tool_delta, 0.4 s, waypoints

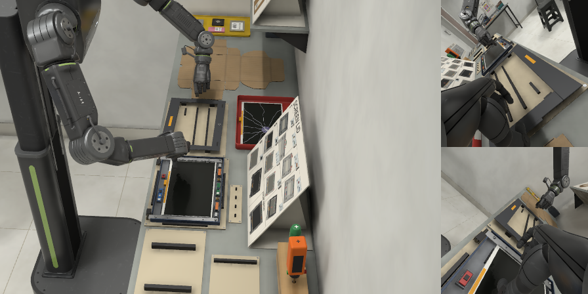R -124 1288 1486, 0 99 13, 6 -13 99, 37, tips 13 4 99, 13 71 95, 5 36 62, -8 34 55, -18 33 50. L -61 1288 1879, 0 100 -1, 8 1 100, 21, tips 14 -16 90, 14 -63 92, 6 -36 63, -8 -34 55, -18 -33 50. Base. Camera 1340, 1 64 77, 100 -2 0

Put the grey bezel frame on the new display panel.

R472601514514499501488t500508491i501493497m500500501r500500500l500500500 L501504502499500500500t500500500i500500500m500500500r500500500l500500500 B500500500
